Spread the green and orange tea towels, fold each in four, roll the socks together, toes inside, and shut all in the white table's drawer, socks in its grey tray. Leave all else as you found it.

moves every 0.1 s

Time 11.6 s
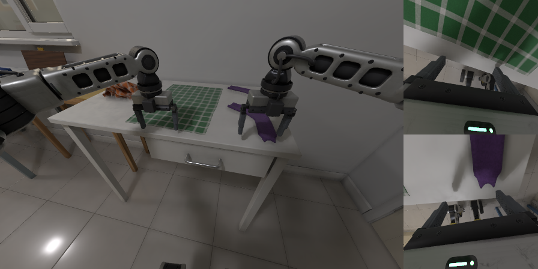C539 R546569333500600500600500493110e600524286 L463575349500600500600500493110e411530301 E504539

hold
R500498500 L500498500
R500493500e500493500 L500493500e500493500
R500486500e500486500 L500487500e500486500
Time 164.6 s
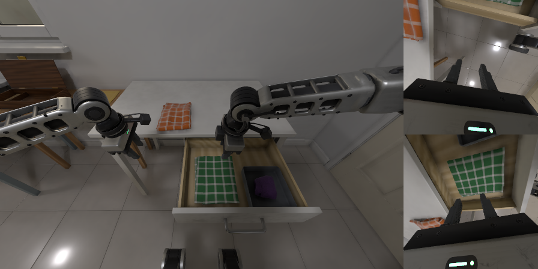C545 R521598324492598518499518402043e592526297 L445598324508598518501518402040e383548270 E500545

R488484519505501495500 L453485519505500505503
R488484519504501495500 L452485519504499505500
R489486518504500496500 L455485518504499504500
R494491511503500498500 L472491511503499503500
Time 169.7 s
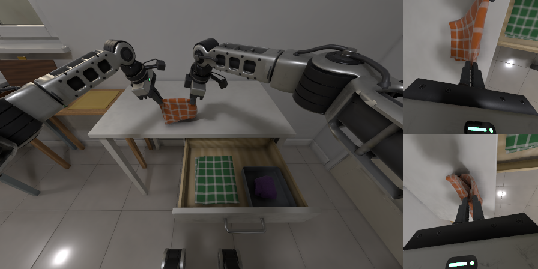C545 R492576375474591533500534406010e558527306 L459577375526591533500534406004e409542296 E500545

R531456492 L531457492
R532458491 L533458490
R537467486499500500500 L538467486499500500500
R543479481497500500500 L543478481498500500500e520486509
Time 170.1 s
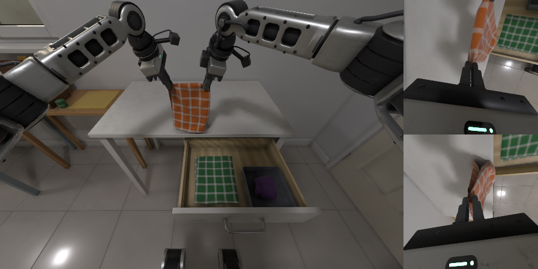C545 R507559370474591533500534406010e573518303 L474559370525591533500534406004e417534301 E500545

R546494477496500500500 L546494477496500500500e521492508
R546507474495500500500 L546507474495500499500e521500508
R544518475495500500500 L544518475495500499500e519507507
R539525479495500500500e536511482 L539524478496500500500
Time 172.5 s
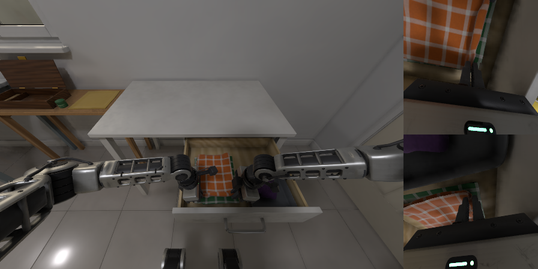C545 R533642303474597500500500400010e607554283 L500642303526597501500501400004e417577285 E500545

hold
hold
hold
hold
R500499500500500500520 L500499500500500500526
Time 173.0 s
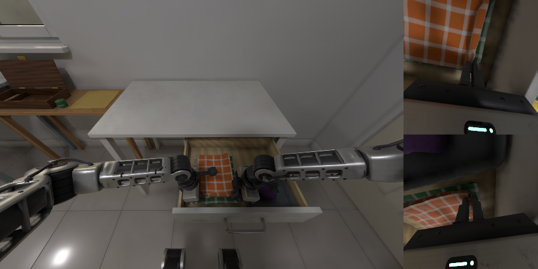C545 R533642302474597500500500400010e607554283 L500643302526597500500500400004e417577285 E500545

R500494500500500500523 L500494500500500500528
R500476501 L500476501
R500457502 L500457502500500500503
R501448502 L499448501
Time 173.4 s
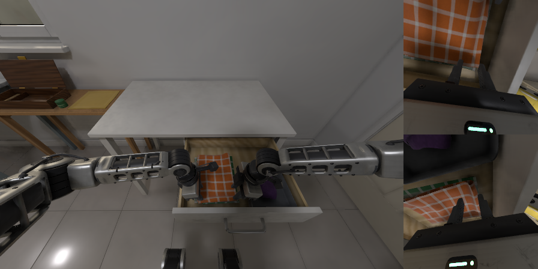C545 R533632302474597500500500400033e609549282 L500633302526596500501500400035e415574287 E500545

R504448503500500499505e511472495 L498449500500500501500e497477513
R516453505500500497500e514472490 L495457494500500503500
R530460507500500495500e517475483 L491467487499501505500
R540468508499500494500 L488478482499501506500
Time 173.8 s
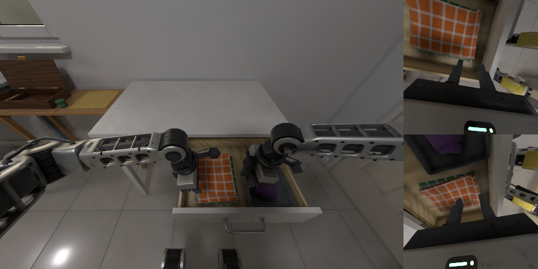C545 R540612305478598501500501400038e616538277 L498614300522597500500500400035e414565291 E500545

R545472509499500493503 L487484480500500507503
R548474510500500493500 L486486479500500507500
R548474510500499493500 L486486479500500508500
R548474510500500492500 L486486479500500508500
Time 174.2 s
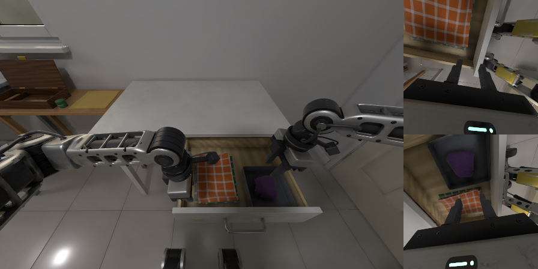C545 R560600309487599500500500400041e623532265 L492607291512599500500500400038e413562293 E500545

R548475511500500492503 L486486479499500507500
R547474510500500492500 L485486478499500507500
R544476509499500493500 L486487480500500507500e504487507
R528485506499500495500 L492492488500500505500e504486507
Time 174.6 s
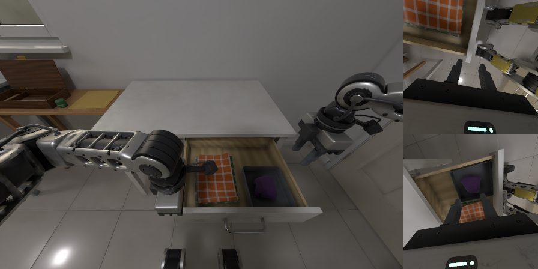C545 R580589313498600500500500400044e627530257 L486601282502600500500500400038e415558295 E500545

Le502494503
R501500501
hold
L503501499
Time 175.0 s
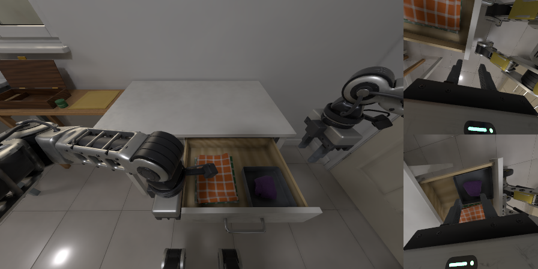C545 R583588313500600500500500400044e627530257 L485600281500600500500500400038e415557296 E500545

L520507495502500497500
L538514490504501495500
L546517487504501495500
L547517487504500494500
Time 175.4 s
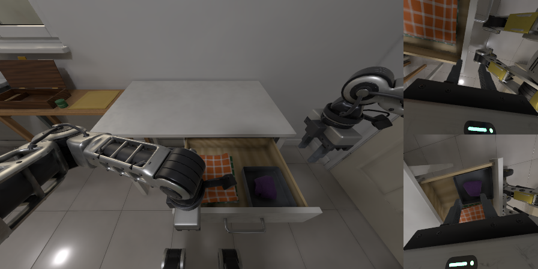C545 R582588313500600500500500400044e627530257 L496604278504600504500504400038e428562298 E500545

L547517487504500494500
L547517487505500494500
L546519488505500494500
L542523489504501494500
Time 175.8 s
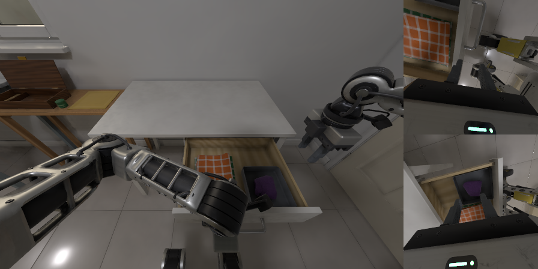C545 R582588313500600500500500400044e627530257 L519613272513598511500511401038e447569297 E500545

L533532493503501496500
L523541498502500498500
L515546501502500499500
L510546503502500499500
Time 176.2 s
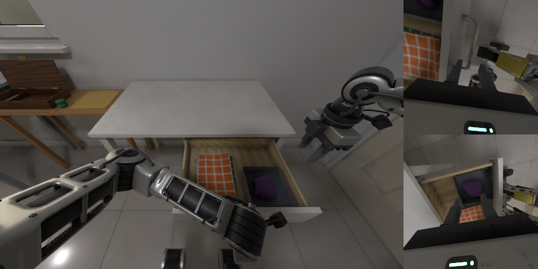C545 R582588313500600500500500400044e627530257 L530630270516598515500515401038e455576292 E500545

L506537504502500499500
L503526505
L501514504501500500500
hold
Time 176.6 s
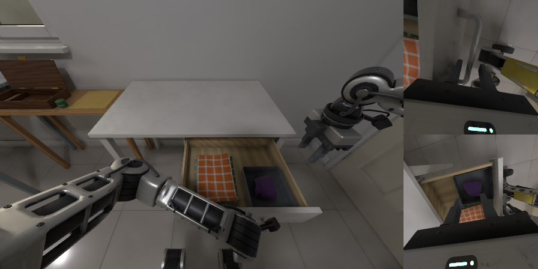C545 R582588313500600500500500400044e627530257 L532642272517597517500517401038e456580289 E500545

hold
hold
L500500504500500500462
L500500508
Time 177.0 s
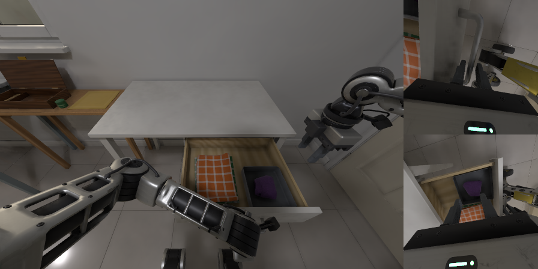C545 R582588313500600500500500400044e627530257 L532642273517597517500517402012e456580289 E500545

L500500516502500500500e498493506
L500500527505500500500
L500500542508500500500
L500500554511501500500
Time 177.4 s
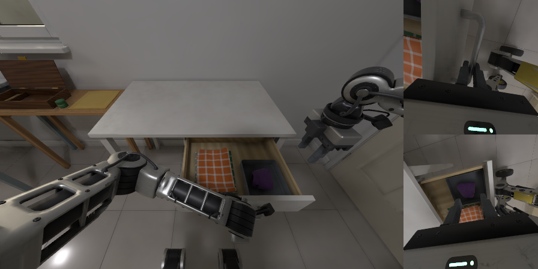C545 R582588313500600500500500400044e627530257 L532642285517596524501524403012e455577292 E500545

L500499561513501500500
L500499562514501500500e498486509
L500499561514501500500e500487508
L500499560513501500500e501490506
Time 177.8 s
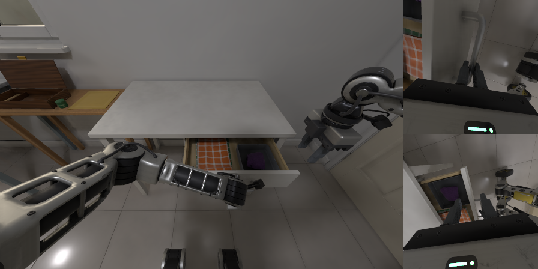C545 R582588313500600500500500400044e627530257 L532642311517589542501542409012e454572295 E500545

L501499559513501500500e502491505
L501499559513501500500e504493503
L501499558512501500500e507495502
L501499557512501500500e509496500
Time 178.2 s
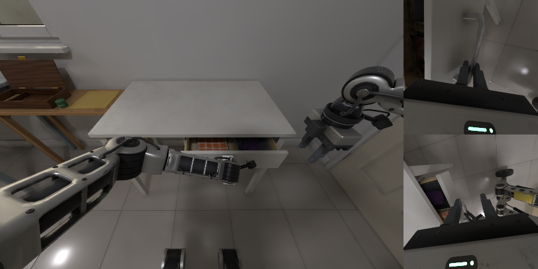C545 R582588313500600500500500400044e627530257 L532641334517582555501556417012e456569297 E500545

L501499555511501500500e512497499
L501499549510501500500e514498498
L501499535
L501499522
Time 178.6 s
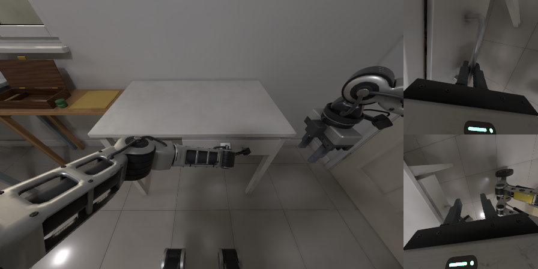C545 R582587313500600500500500400044e627530257 L532641355517574565501566425012e462568296 E500545

L501499515501501500500
L501499514
L501499509
hold
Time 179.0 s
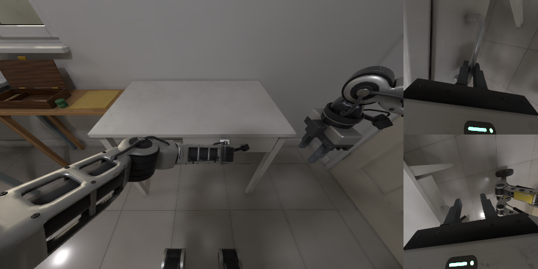C545 R582587313500600500500500400044e627530257 L532641359517574565501566425012e464568296 E500545

hold
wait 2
L501499503501501500518
hold
hold
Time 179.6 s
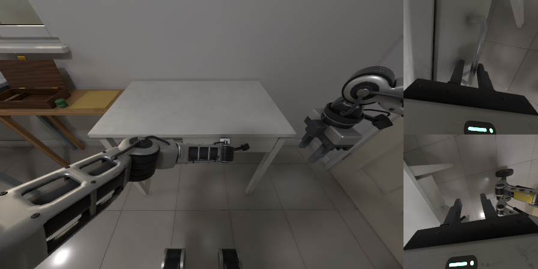C545 R582587313500600500500500400044e627530257 L532640360518573566500567426030e464567295 E500545

hold
hold
L499501499
L499498497500500500504
L496486485
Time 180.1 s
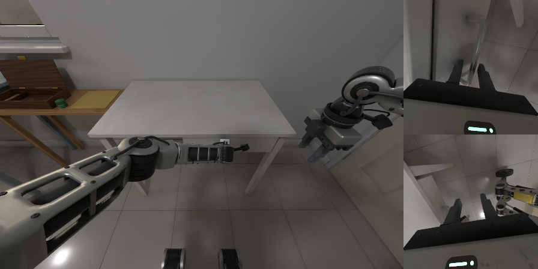C545 R582588313500600500500500400044e627530257 L532640360518573566500567426034e464567296 E500545

L493471472
L487463466498499501500
L483462467495498502504e471477513
L477463470491496502500e472475511
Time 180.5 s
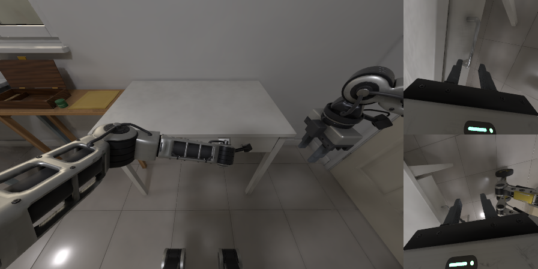C545 R582588313500600500500500400044e627530257 L528628348517574565500566424038e451560301 E500545

L471463473487494503500e472474509
L468463475486493504500
L468463475486493505500
L467464475485493505500
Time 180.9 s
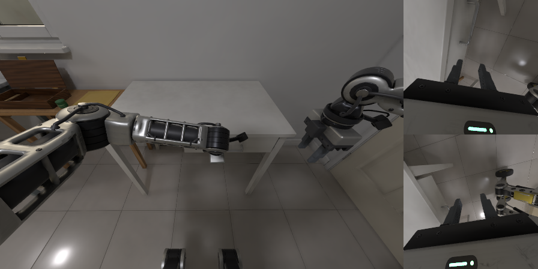C545 R582588313500600500500500400044e627530257 L514610335507586550505549413038e439550304 E500545

L468465476486493505503
L479477484491496504500
L492491494
hold
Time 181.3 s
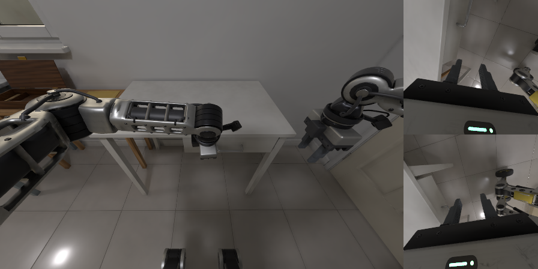C545 R582588313500600500500500400044e627530257 L505600328500592538508538408041e433544304 E500545

L500500500499499500500
L500500500
hold
hold
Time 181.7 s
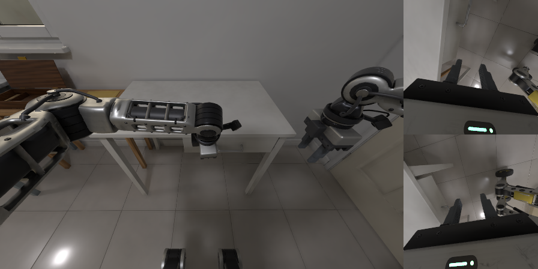C545 R582588313500600500500500400044e627530257 L505600328500593537509537408041e433544304 E500545

hold
hold
hold
hold
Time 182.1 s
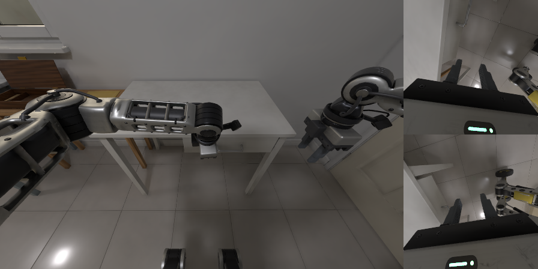C545 R582588313500600500500500400044e627530257 L505600328500593537509537408041e433545304 E500545

hold
hold
hold
hold
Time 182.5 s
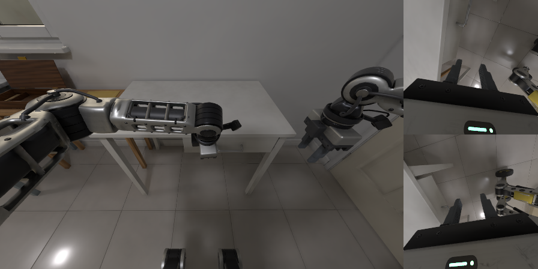C545 R582588313500600500500500400044e627530257 L505600328500593537509537408041e433545304 E500545

done
